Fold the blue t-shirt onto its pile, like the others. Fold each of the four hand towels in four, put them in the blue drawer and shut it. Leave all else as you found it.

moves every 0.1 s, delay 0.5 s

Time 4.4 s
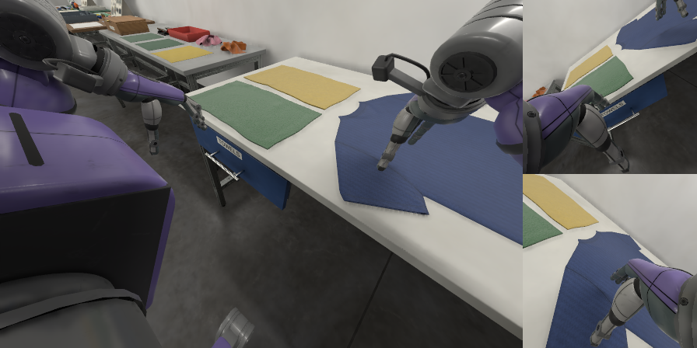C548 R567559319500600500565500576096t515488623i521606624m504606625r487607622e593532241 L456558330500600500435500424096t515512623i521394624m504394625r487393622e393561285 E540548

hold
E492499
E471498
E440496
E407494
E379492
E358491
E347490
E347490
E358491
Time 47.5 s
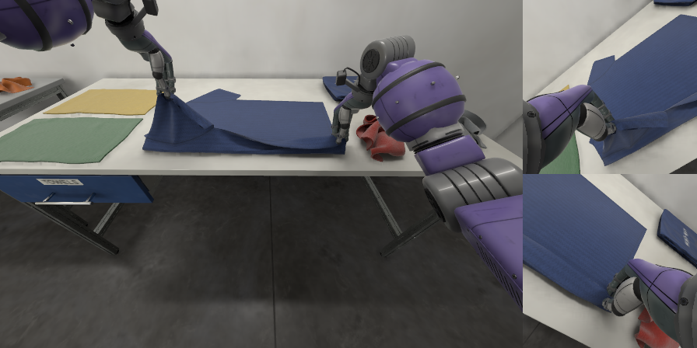C546 R559578362498594467503533594002t517541623i520558625m504558624r488554622e580554290 L438548372499598479497479402000t515456622i518441625m505445624r488449622e415509288 E500546

hold
hold
hold
hold
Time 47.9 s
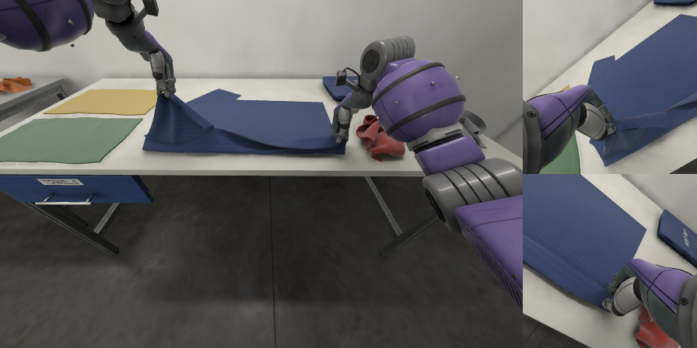C546 R559578362498594467503533594002t517541623i520558625m504558624r488554622e580554290 L438548372499598479497479402000t515456622i518441625m505445624r488449622e415509288 E500546

R500500499 B501500500
R500500498 L500500498 B502500500
R500500497 L500500497 B503500500
R500500496 L499500496 B504500500
R500500495 L499500495 B505500500
R500500494 L500500494 B506500500
R500500493 L500500493 B507500500
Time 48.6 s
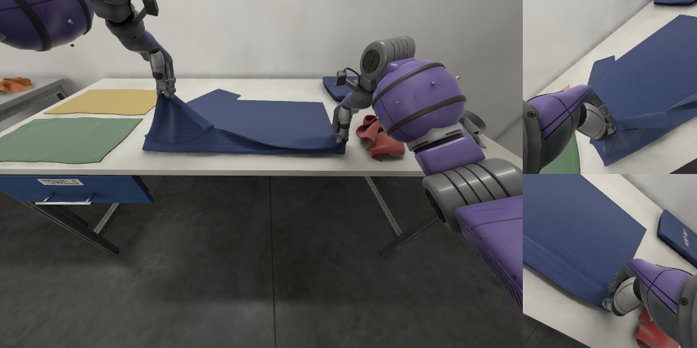C546 R559578362498594467503533594002t517541623i520558625m504558624r488554622e580554290 L438548372499598479497479402000t515456622i518441625m505445624r488449622e415509288 E500546

R500500492 L500500492 B508500500
R500500491499500500500 L500500491 B509500500
R500500490 L500500490 B510500500
R500500490 L500500489499499500500 B511501500
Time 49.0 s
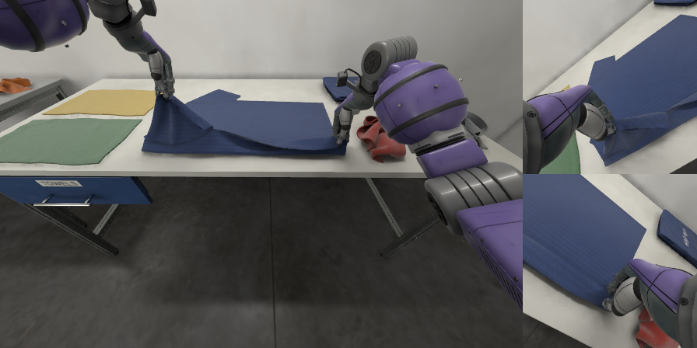C546 R559578360498594467503533594002t517541623i520558625m504558624r488554622e582555289 L437548370499598480497480402000t515456622i518441625m505445624r488449622e412509286 E500546

R500500489 L500500488 B512501500
R500500487 L500500487 B513500499
R500500486 L500500487 B513500499
R501501486 L501500486 B514500500
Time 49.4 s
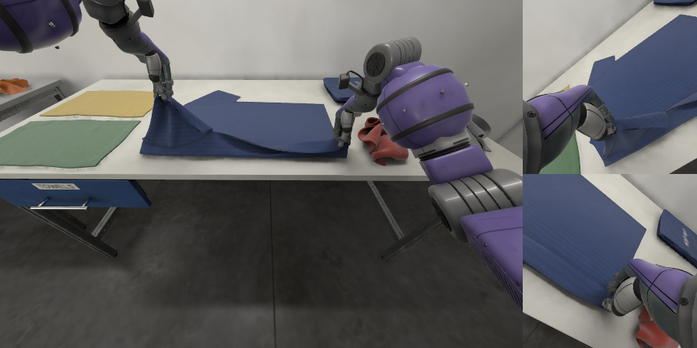C546 R559577356499594467503533594002t517541623i520558625m504558624r488554622e584557287 L437548366499598480497480402000t515456622i518441625m505445624r488449622e409509284 E500546

R500500486 L500500485 B514500500
R499500485 L500500485 B515500500
R500500484 L500500484 B516501500
R501500484 L500500484 B517501500
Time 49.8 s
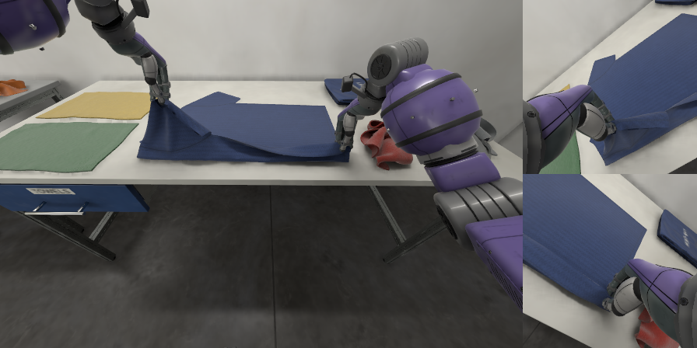C546 R559577351499594467503533594002t517541623i520558625m504558624r488554622e587560284 L438548361499598479498479402000t515456622i518441625m505445624r488449622e405508281 E500546

R500500484 L499500484 B517500500
R500500483 L500500483 B517500500
R501500483 L501500482e490503490 B517500500
R500500483 L500500482e490504490 B517500499
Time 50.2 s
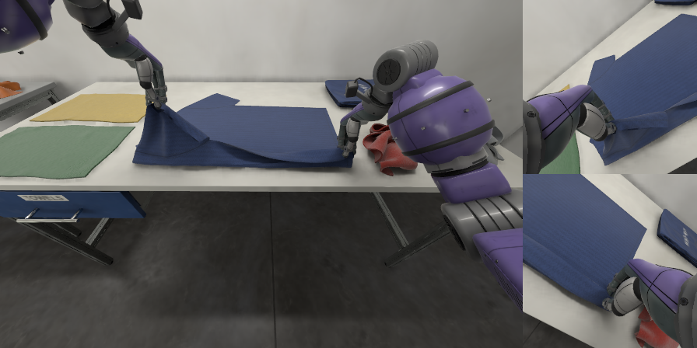C546 R559578344498594467503533594002t517541623i520558625m504558624r488554622e589563281 L438548354499598479497479402000t515456622i518441625m505445624r488449622e400508277 E500546

R500500483e510502491 L500500483e490504490 B517500499
R501500482e512500490 L501499483 B517501500
R500500483e511499490 L500499482 B517501500
R499500483e511499490 L499500483 B517500500
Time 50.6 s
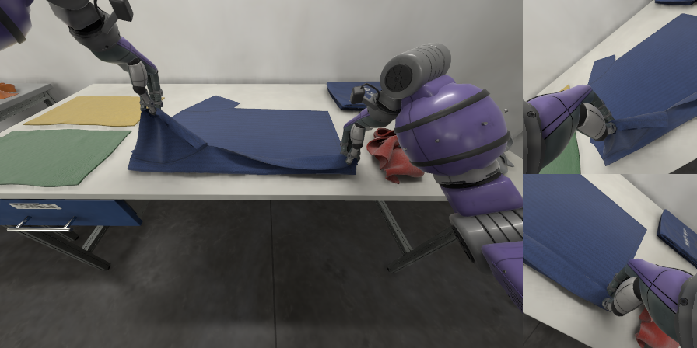C546 R559578338498594467503533594002t517541623i520558625m504558624r488554622e592565278 L438548348499598479497479402000t515456622i518441625m505445624r488449622e396508272 E500546

R500500483e511499490 L500501483 B518500500
R501500483e511499490 L501500483 B518500500
R500500484e510499490 L500499483 B517500500
R500500484e509499491 L499500483 B516501500
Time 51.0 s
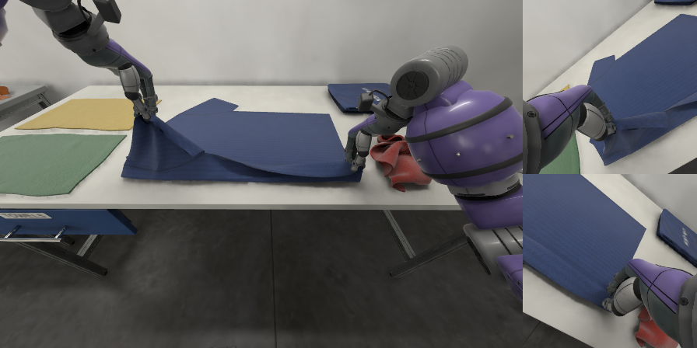C546 R560577330499594467503533594002t517541623i520558625m504558624r488554622e597566273 L438547339499598479498479402000t515456622i518441625m505445624r488449622e391509267 E500546

R501500484e508499491 L500500484 B515501500
R500500484e508499491 L500500485 B515500499
R500500487e507499492 L501500486 B514500499
R501500487e507499492 L501500486 B514500500
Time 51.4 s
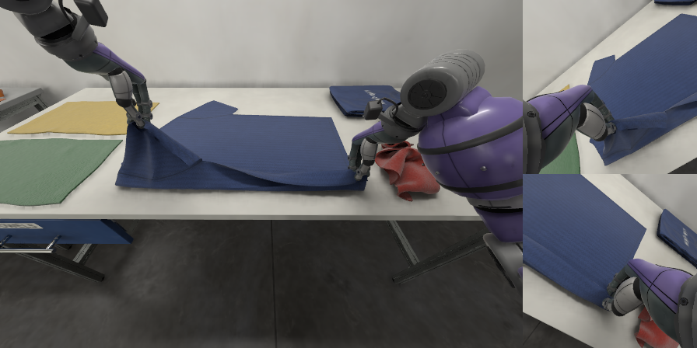C546 R560577323499594467503533594002t517541623i520558625m504558624r488554622e600565269 L438547333499598479497479402000t515456622i518441625m505445624r488449622e389510263 E500546

R500500487 L500499487 B513500500
R499500488 L500500488 B513500500
R500500488 L500500488 B512501500
R501500490 L500500489 B510501500
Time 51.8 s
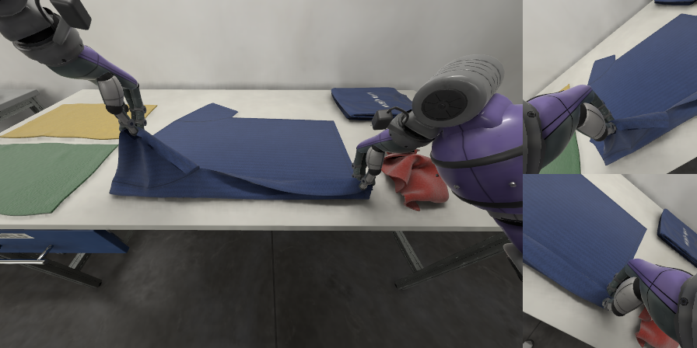C546 R560578316499594467503533594002t517541623i520558625m504558624r488554622e604565265 L438548326499598479498479402000t515456622i518441625m505445624r488449622e386511259 E500546

R500499490 L499500490 B509500500
R500499491 L500500491 B509500500
R500500492 L501500493 B508500500
R500500494e505497495 L500500494 B507500500
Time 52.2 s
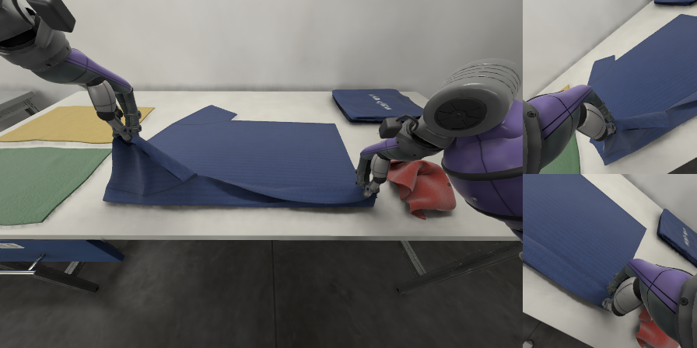C546 R560578310499594467503533594002t517541623i520558625m504558624r488554622e607565262 L438547320499598479497479402000t515456622i518441625m505445624r488449622e384512256 E500546

R500500494 L500500494 B506500500
R500500495500499500500 L500499495 B504500500
R500500497 L500500496 B503500500
R500500498 B502500500
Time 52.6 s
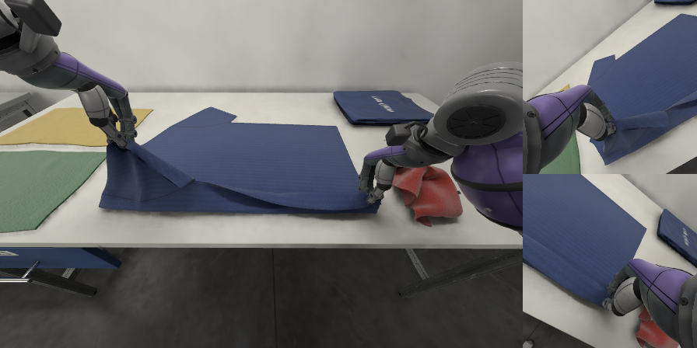C546 R560577306498594467503533594002t517541623i520558625m504558624r488554622e608565260 L438547316499598479498479402000t515456622i518441625m505445624r488449622e382512253 E500546

L500500499
hold
hold
hold
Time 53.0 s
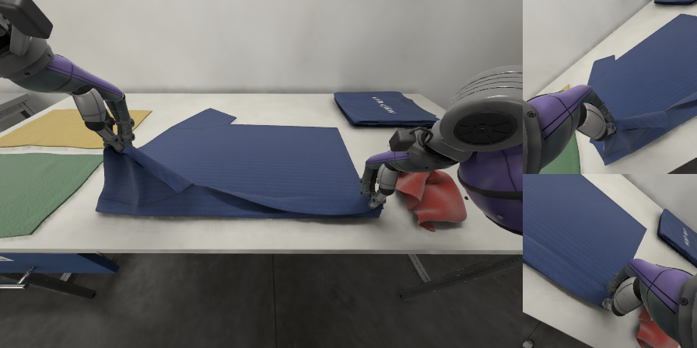C546 R560578304499594467502533594002t517541623i520558625m504558624r488554622e609564258 L438548314499598479498479402000t515456622i518441625m505445624r488449622e382513251 E500546

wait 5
R500500503497500500500e500496504 L501501514
R501500507495501500500e500492508 L502503527499500500500
R501501508495501500500e500492507 L502505531
R501501507e500493505 L502506527499501500500
R500501506498500500500e500494504 L501507525
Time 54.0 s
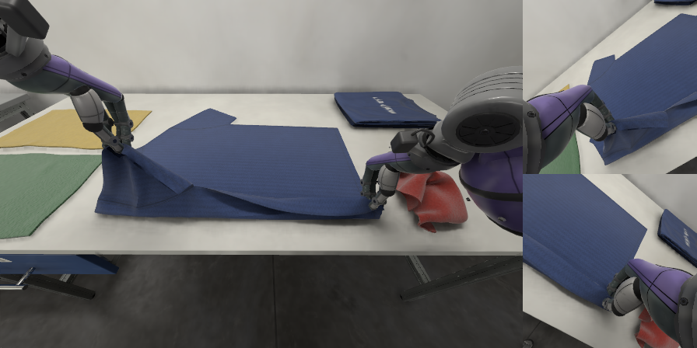C546 R560578304499594466502534594002t517541623i520558625m504558624r488554622e610564258 L438548313499598479497479402000t515456622i518441625m505445624r488449622e382513251 E500546

R500501505497500500500e501494504 L501509524
R500502506497501500500e501494504 L501509524500500500500
R500502506498501500500e501494504 L501510523
R500501505498500500500e500495503 L501511522500501500500
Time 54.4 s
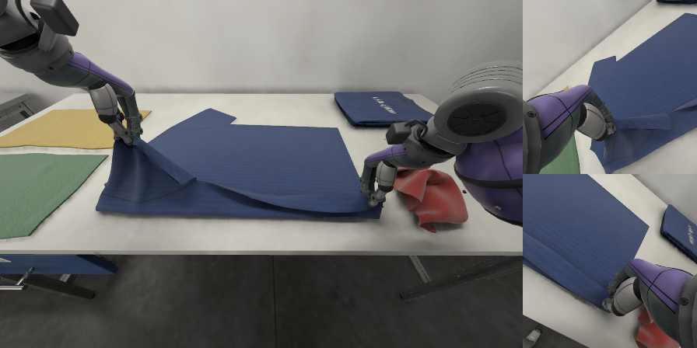C546 R560578306499592461503539592002t517541623i520558625m504558624r488554622e609561260 L438549322499597477497477403000t515456622i518441625m505445624r488449622e385511257 E500546

R500502505498500500500e500495503 L501513521
R500502505498500501500e501495502 L501513520500500500500
R501502504498501501500e501495502 L501514519499500500500
R501502504498501500500e501495502 L501515518
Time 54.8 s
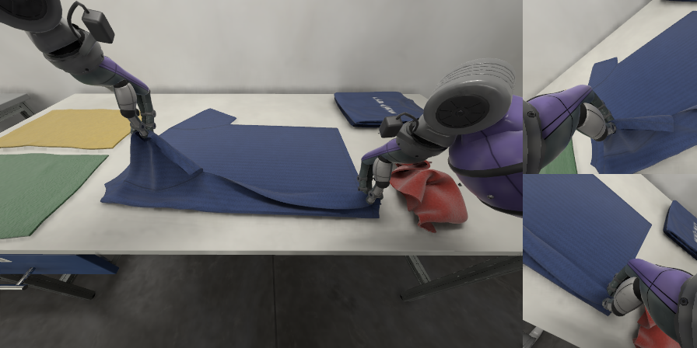C546 R560578308498590457504543590002t517541623i520558625m504558624r488554622e610558262 L439552334499597476497476403000t515456622i518441625m505445624r488449622e390511265 E500546

R500503504e500495503 L501516517
R500503504499500500500e501495502 L501517516
R500503504499500500500e501494502 L501517514500500500500
R500502503499500500500e501494501 L500517512
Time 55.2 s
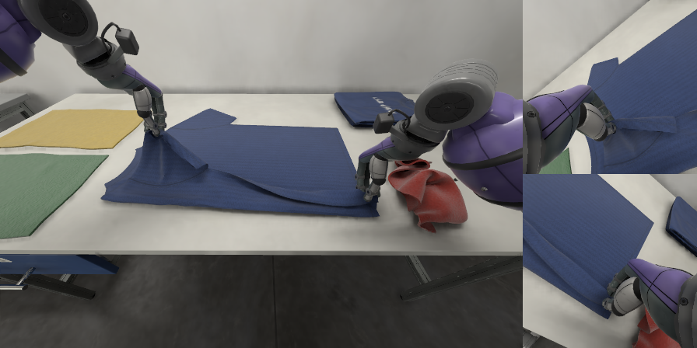C546 R560579310498589454503546589002t517541623i520558625m504558624r488554622e610556264 L439558343499597475496475403000t515456622i518441625m505445624r488449622e394512271 E500546

R500502502499500500500e501495501 L500518511
R500503502499500500500e501496501 L501519510500500500500
R501503502499500500500e501495501 L500519508
R501503502e501496500 L500519507
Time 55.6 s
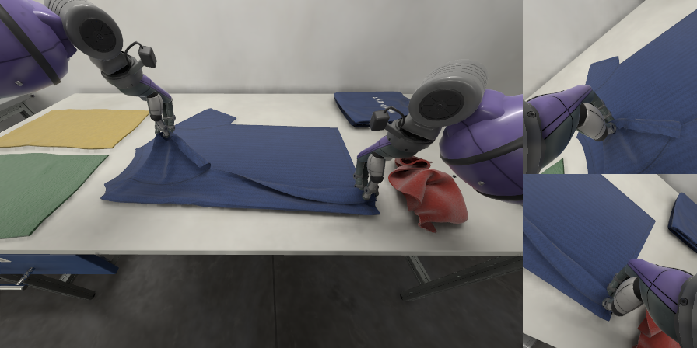C546 R560580312498588453504547588002t517541623i520558624m504558624r488554622e610554264 L440564349499597475496475403000t515456622i518441625m505445624r488449622e397514275 E500546

R500503501e502496499 L500519505
R500503501e502496499 L501520503
R500503501e502496499 L500518502
R500502500499501500500e501496500 L500511501
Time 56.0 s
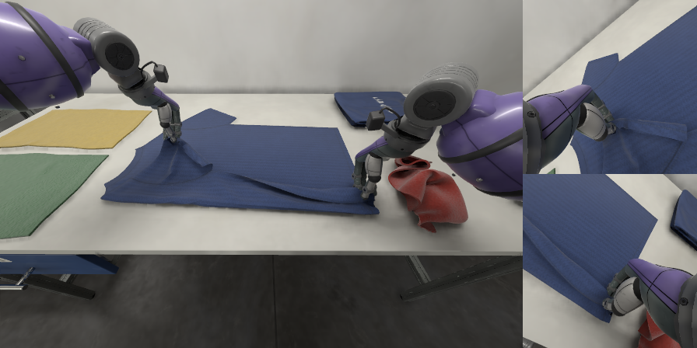C546 R560581313498587451504549587002t517541623i520558624m504558624r488554622e610552265 L440573354499597474496474404000t515456622i518441625m505445624r488449622e400518279 E500546

hold
L500501500
hold
hold
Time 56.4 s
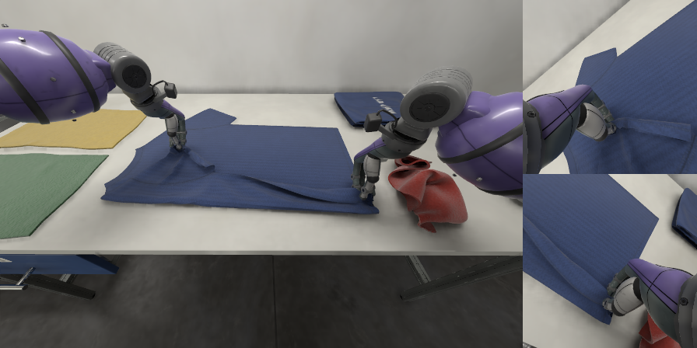C546 R560583314498587451504549587002t517541623i520558624m504558624r488554622e611550265 L440581356499597474495474404000t515456622i518441625m505445624r488449622e401521281 E500546

hold
hold
hold
R500499501 L500499501t503477489i502519493m500507497r500499500
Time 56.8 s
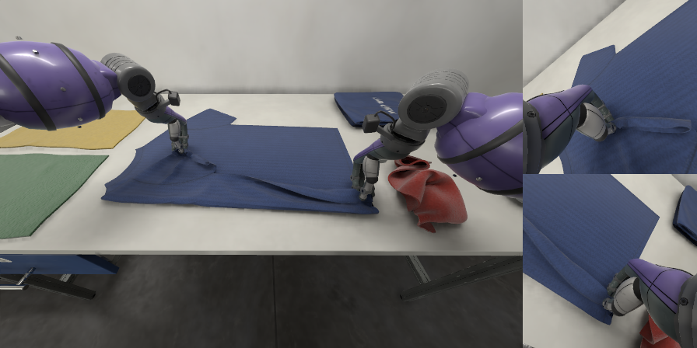C546 R560583314497587450505550586002t517541623i520558624m504558624r488554622e611550265 L440583356499597474496474403000t515456622i518441625m505445624r488449622e401522281 E500546

L500498501t502489495i502513496m500503499r500496500
R500498502t499504498i500496499m500499500r500501500 L500498501t500503500i502503499m500498500r500493500
R500498502t499497500i501500500m500502500r500505500 L500498501t498509502i501499500m500497501r500493500
R500498502t498491501i501503501m500504501r500508499 L500498502t498513502i501495500m500493501r500492500
R500498502i500504501 Li501496500m499496501r500497500
R500498502t499490502i500507501m500505501r500507500 L501499501t500508501i500494500m500494500r500494500
R500498501t500496501i500503500m500502500r500503500e501495501 L500498501t500501500i500499500m500498500r500498500
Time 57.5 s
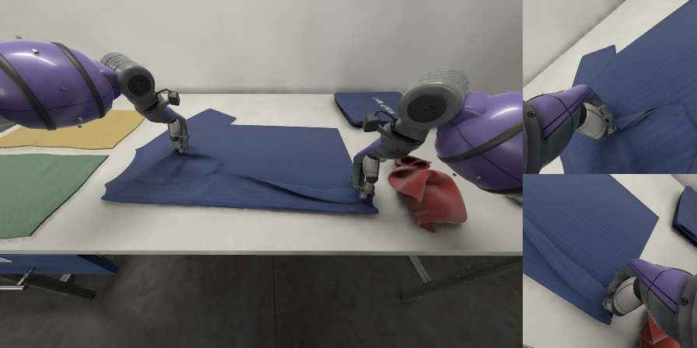C546 R560583314497587450505550586002t517541623i520558625m504558624r488555622e611550265 L440583357499597474496474403000t517457623i520442626m504444625r488445622e401522281 E500546

R500498501t500494500i500505500m500505500r500505500 L500498502t500504500i500495500m500495500r500494500
R500498502t500499500i500501500m500501500r500501500 L500498502t500501500i500498500m500498500r500498500
R500498502t500495500i500505500m500506500r500505500 L500498501t500506500i500494500m500494500r500494500
R500498502t500498500i500502500m500502500r500502500 L500498501t500501500i500499500m500499500r500499500
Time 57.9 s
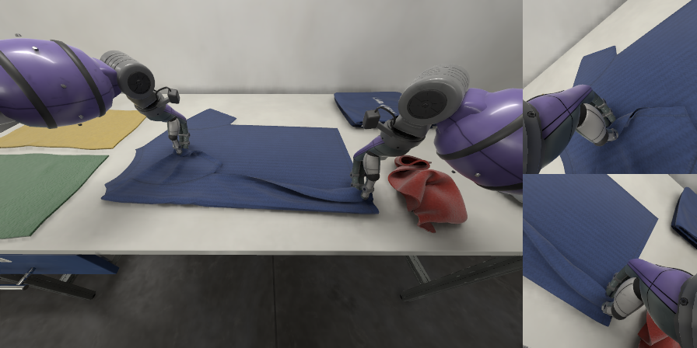C546 R560582315497587450505550586015t515532624i521562626m504562625r488563621e610550266 L440582357499597474496474403017t515470625i521438625m504438626r488438622e402521281 E500546

R500498501t500494500i500506500m500506500r500506500 L500498501t500506500i500494500m500494500r500494500
R500497502501500500500t500499500i500501500m500501500r500501500 L500498501t500501500i500499500m500499500r500499500
R500493503504500500500t500495500i500505500m500505500r500505500 L500493501502500500500t500505500i500495500m500495500r500495500
R500488504507500500500t500499500i500501500m500501500r500501500 L500488501504500500500t500502500i500499500m500499500r500499500
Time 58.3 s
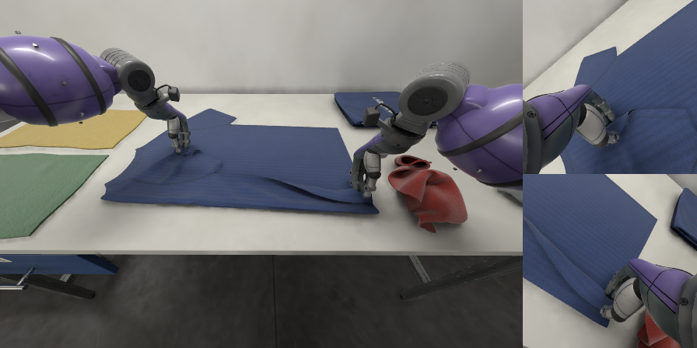C546 R560581315498587450505550586024t515527625i521566626m504566625r488567621e611548266 L440581358499597474496474403024t515472625i521434625m504434625r488433622e402521281 E500546

R500485504509500500500t500496500i500504500m500504500r500504500 L500485501504500500500t500504500i500496500m500496500r500496500
R500485504510500499500t500498500i500501500m500501500r500501500 L500486502504501500500t500502500i500499500m500499500r500499500
R500486504509499499500t500496500i500503500m500503500r500503500 L500486502505501500500t501504500i500497500m500497500r500497500
R501486504509500500500t500498500i500501500 L500485501505500499500t501502500
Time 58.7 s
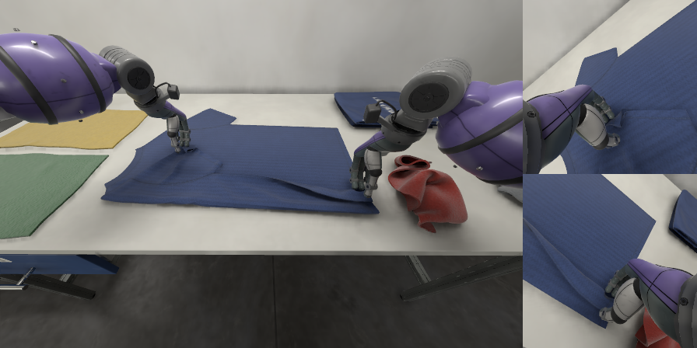C546 R560579316497588452505548588032t515523625i521570626m504570625r488571621e611548267 L440580358499597475495475403031t515476625i521430625m504430626r488429622e402520281 E500546

R501486504509500500500t501497500i500503500m500503500r500503500 L500485501504499499500t500503500i500497500m500497500r500497500
R500485504510500500500 L500485501505500500500
R500485504510500499500t500498500i500502500m500502500r500502500 L500486502505500500500t500502500i500498500m500498500r500498500
R500487504509500499500 L500487501504500500500
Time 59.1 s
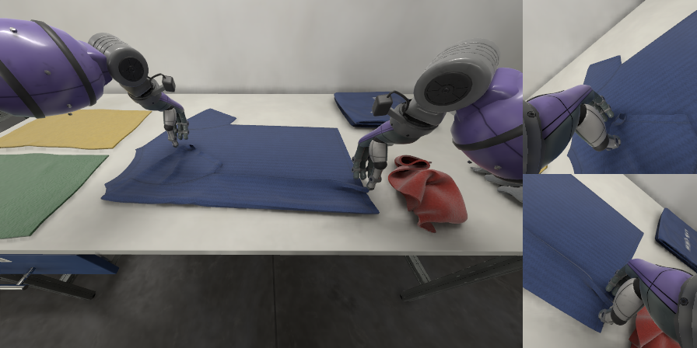C546 R560573319499594465505535593038t514520625i521574626m504573625r487574622e612545265 L440573359499598482495482402038t515480625i521427625m504427626r488426622e400518279 E500546

R500492503t500499500i500501500 L499491501t500501500r500499500
L500497500501500500500
R500500500
hold
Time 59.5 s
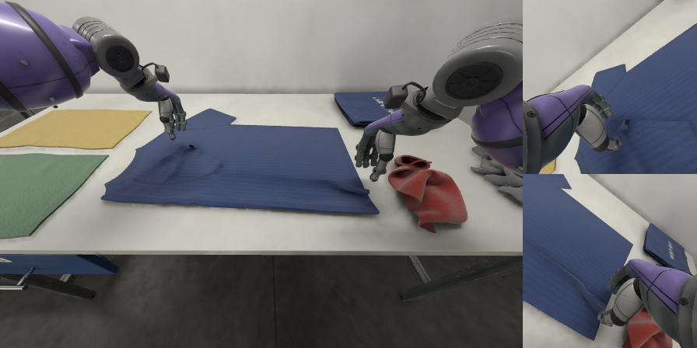C546 R560568321499597476505524597044t515518625i521576626m504576625r487577622e613544264 L440568360499599488495488401043t515482625i521424625m504424626r488424622e399516278 E500546

B501500500
B508499500
B522498500
B538496501
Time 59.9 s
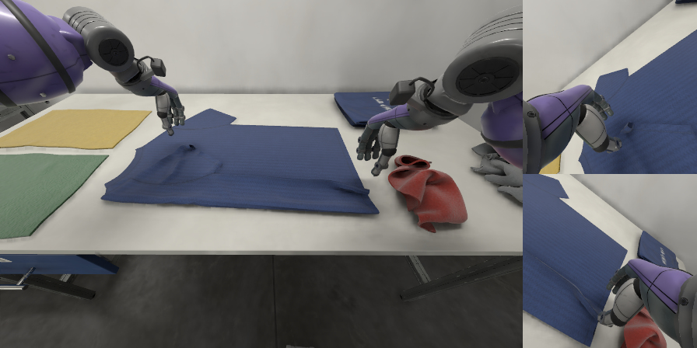C546 R560565322499598482505518598045t515517625i521577626m504577626r487577621e614543263 L440565360499600491495491400045t515483625i521423625m504423626r488423622e398515277 E500546

B550495501
L500502503 B557494501
B558494501
B554494501
B545495501
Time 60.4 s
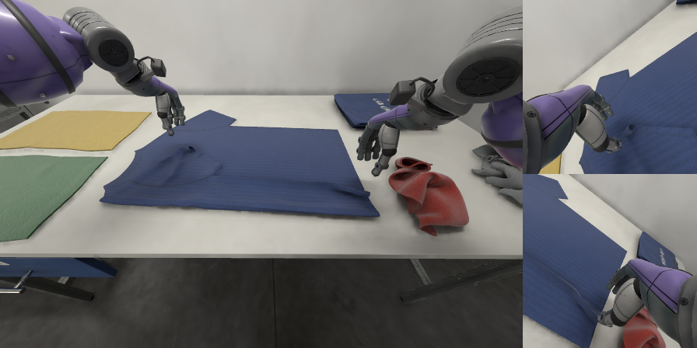C546 R561565322499599483505517598045t515517625i521577626m504577626r487577621e614543267 L440564361499600492495492400045t515483625i521423625m504423626r488423622e398515280 E500546

B531497501
B515499501
R500498497501500500500
hold
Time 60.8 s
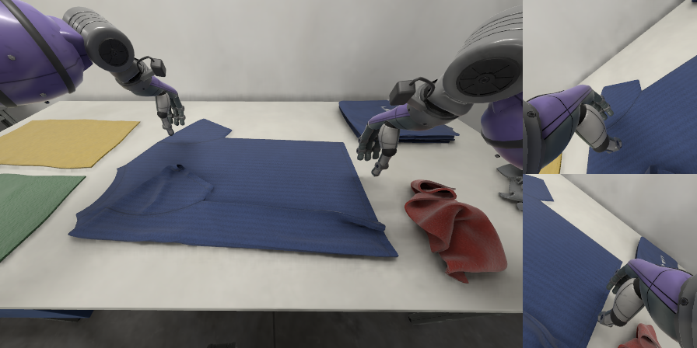C546 R561565322499598482505518598045t515517625i521577626m504577626r487577621e614543266 L440565360499600491495491400045t515483625i521423625m504423626r488423622e399515279 E500546

hold
hold
hold
hold
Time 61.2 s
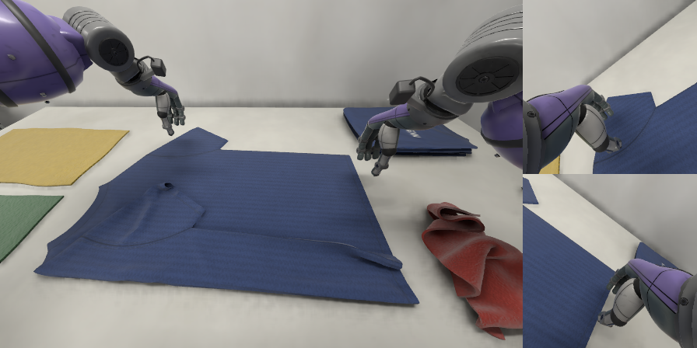C546 R561565322499598482505518598046t515517625i521577626m504577626r487577621e614543262 L440565360499600491495491401045t515483625i521423625m504423626r488422622e398515276 E500546

hold
L499500500
L496499500
L492497499501499500500
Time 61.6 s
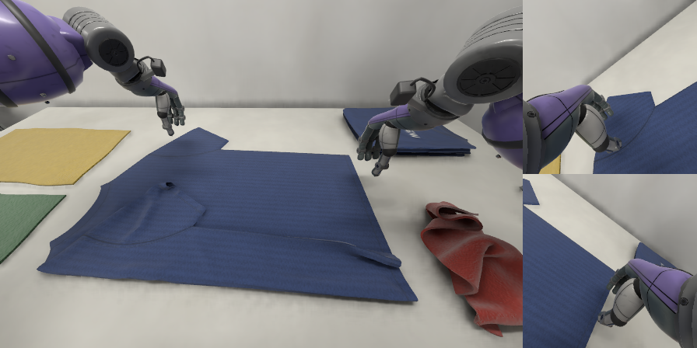C546 R561565322499598483505517598046t515517625i521577626m504577626r487577621e614543263 L440565360499600491495491400045t515483625i521423625m504423626r488422622e398515277 E500546

L487495497502499500500e493494491
L482494496503499500500e490493487
L477493495503498500500e489492485
L473493493503497500500e487494482
L469492490503497499500e484493476
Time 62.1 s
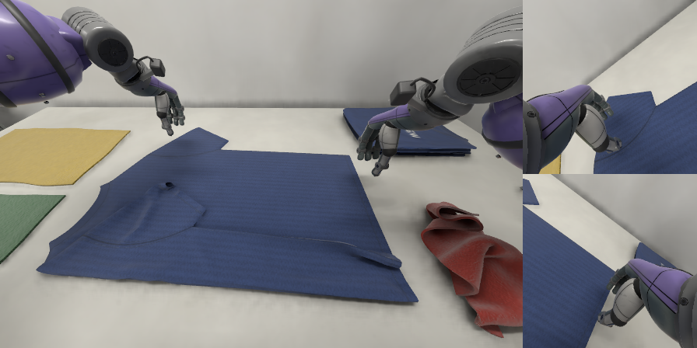C546 R561565322499598483505517598046t515517625i521577626m504577626r487577621e614543263 L439565360499600491495491400045t515483625i521423625m504423626r488422622e397515276 E500546

L466493488504497498500e482496473
L465494485505497497500e481499470
L466497482505497496500e481501467
L467499480505497494500e482502465
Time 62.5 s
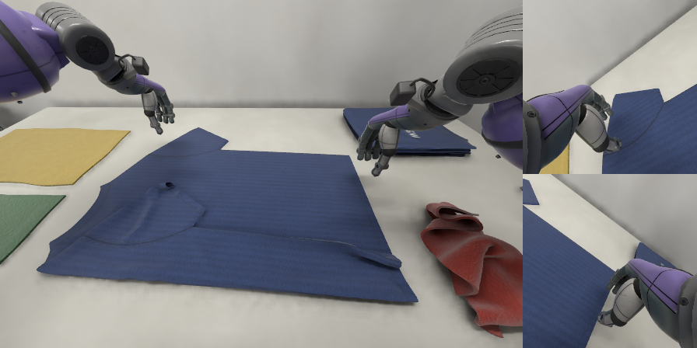C546 R561565322499598483505517598046t515517625i521577626m504577626r487577621e614543263 L431562359499600496498496400045t515483625i521423625m504423626r488422622e393512269 E500546

L470502478505497492500e483508465
L474506476506496489500e483514462
L480509477506496487500e485520463
L487509480506496485500e488525466
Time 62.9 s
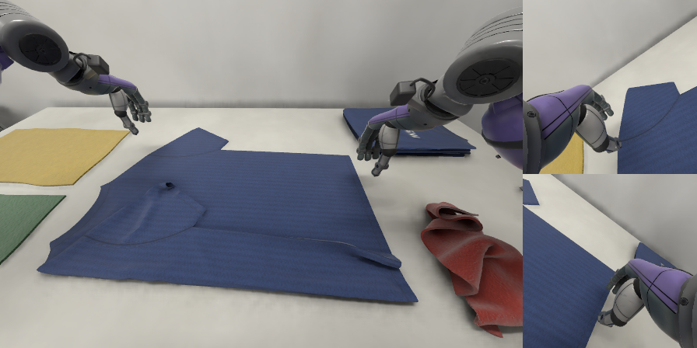C546 R561565322499598483505517598046t515517625i521577626m504577626r487577621e614543263 L416559353503600502502502400045t515483625i521423625m504423626r488422622e385511256 E500546

L492509484507494483500e492529470
L496505490507492480500e494531476
L496501496505489478500e497530481
Re500500500 L492499501503486477500e499530487
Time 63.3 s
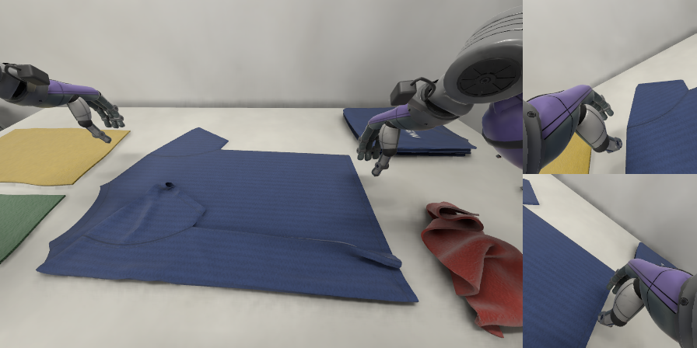C546 R561565322499599483505517598046t515517625i521577626m504577626r487577621e614543263 L405561344516598512508510401045t515483625i521423625m504423626r488422622e377517240 E500546

L487497506502484477500e501530494
L483497511502484479500e503531501
L480502513500484481500e504529505
L481507516499486483500e506530510
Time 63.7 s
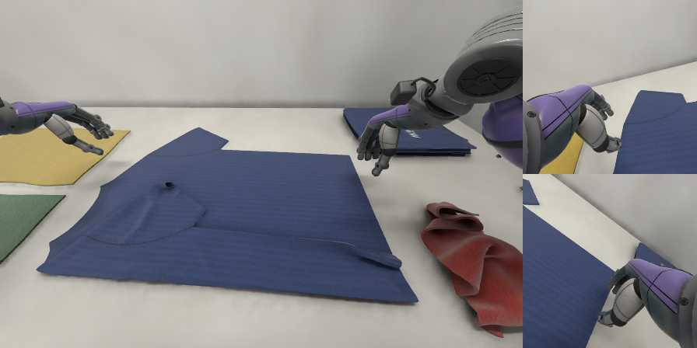C546 R561565322499599483505517598046t515517625i521577626m504577626r487577621e614543263 L403563339536591522519516403045t515483625i521423625m504423626r488422622e375526231 E500546

L484512519498489486500e508530516
L491515523498492490500e511530522
L500516525498495492500
L508516528497497494500
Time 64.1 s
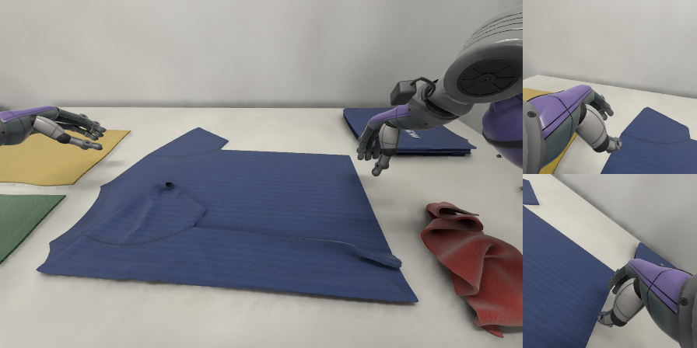C546 R561565322499599483505517598046t515517625i521577626m504577626r487577621e614543263 L398562342559572538547508412045t515483625i521423625m504423626r488422622e375542229 E500546

L516516530496500497500
L524514532496503500500
L530512532496506504500
L535510532496509508500e521501541
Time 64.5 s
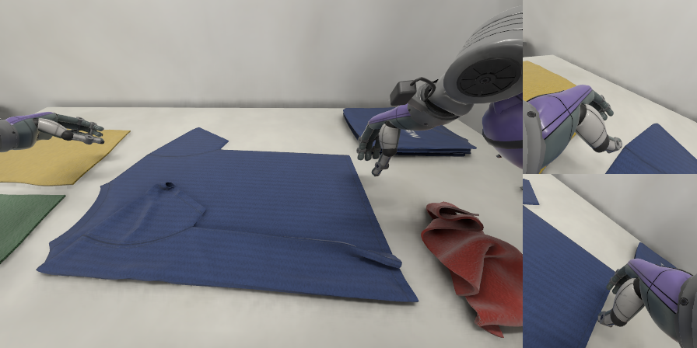C546 R561565322499599483505517598046t515517625i521577626m504577626r487577621e614543263 L393567351566561544559495420045t515483625i521423625m504423626r488422622e380554238 E500546

L539509531496512512500e523495541
L541506528496514516500e525492541
L542503525497516519500e527489539
L540499522497517520500e528486536
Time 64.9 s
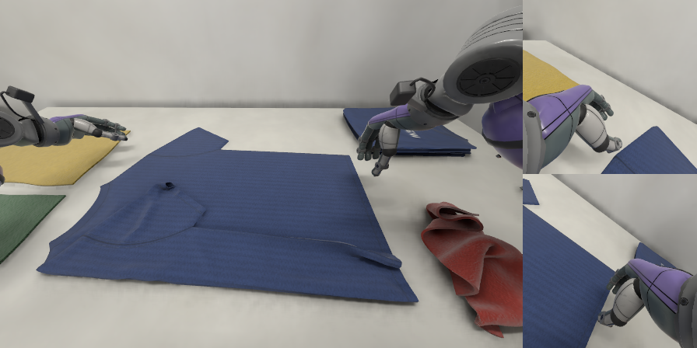C546 R561565322499599483505517598046t515517625i521577626m504577626r487577621e614543263 L401573364569561539557488419045t515483625i521423625m504423626r488422622e388561254 E500546

L537495519498517521500e527482533
L533492516498516521500
L529488513499515521500
L526485511499514520500
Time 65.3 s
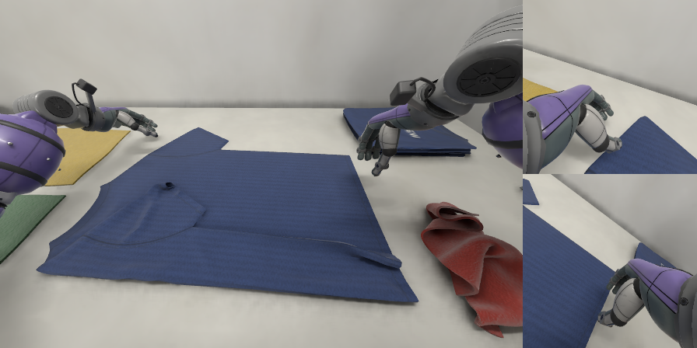C546 R561565322499599483505517598046t515517625i521577626m504577626r487577621e614543263 L418577376561576522542492410045t515483625i521423625m504423626r488422622e399557272 E500546

L521484509499512518500
L517484508500511517500
L513485506500509515500
L511486504500507512500
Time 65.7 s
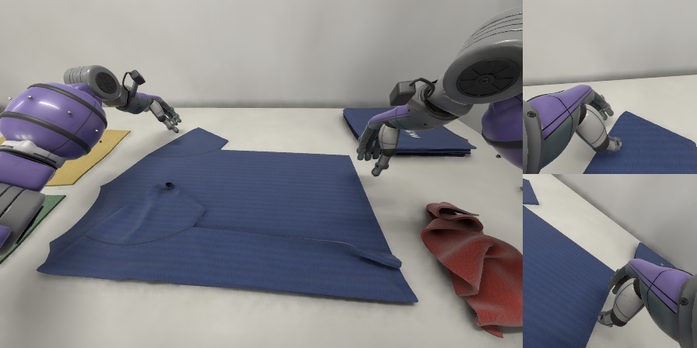C546 R561565322499599483505517598046t515517625i521577626m504577626r487577621e614543263 L432575383539592507520498402045t515483625i521423625m504423626r488422622e410549285 E500546

L508487503500505510500
L505491502500504507500
L503494502500503505500
L501498501
